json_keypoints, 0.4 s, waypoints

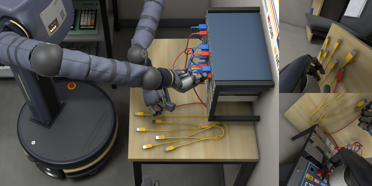R 700 -12 247, 68 73 1, -13 13 -98, 0, tips 13 41 124, 16 58 126, 6 45 63, -10 42 56, -22 42 51. L 571 -63 45, 46 20 -86, -40 92 0, 15, tips 17 -25 106, 17 -68 107, 6 -43 74, -10 -40 66, -21 -39 60. Camera 886 -826 1394, -26 49 -84, 90 43 -3
{"right": {"points": [618.7, -100.4, 245.5, 701.4, -13.6, 256.8, 698.9, -11.0, 237.1], "thumb": [13.2, 40.7, 123.7], "index": [15.9, 57.5, 125.7], "middle": [6.3, 45.3, 62.6], "ring": [-9.9, 42.2, 56.2], "little": [-21.8, 41.5, 50.9]}, "left": {"points": [515.2, -87.3, 148.8, 563.9, -47.2, 45.2, 578.1, -79.7, 45.3], "thumb": [16.8, -25.3, 106.0], "index": [17.2, -68.3, 107.5], "middle": [6.5, -43.3, 74.0], "ring": [-9.9, -40.1, 66.0], "little": [-21.4, -38.8, 59.7]}}

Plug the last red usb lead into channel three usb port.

{"right": {"points": [615.2, -99.6, 245.6, 698.6, -13.5, 257.6, 696.2, -10.9, 237.9], "thumb": [20.0, 72.9, 106.5], "index": [23.6, 23.1, 106.6], "middle": [6.3, 45.2, 62.4], "ring": [-9.9, 43.2, 56.2], "little": [-21.1, 40.8, 51.5]}, "left": {"points": [516.1, -96.6, 138.2, 556.8, -50.3, 33.9, 575.3, -78.5, 34.0], "thumb": [16.8, -26.4, 106.0], "index": [17.2, -67.2, 107.5], "middle": [6.5, -43.3, 74.7], "ring": [-9.9, -40.1, 66.7], "little": [-20.4, -38.8, 59.7]}}
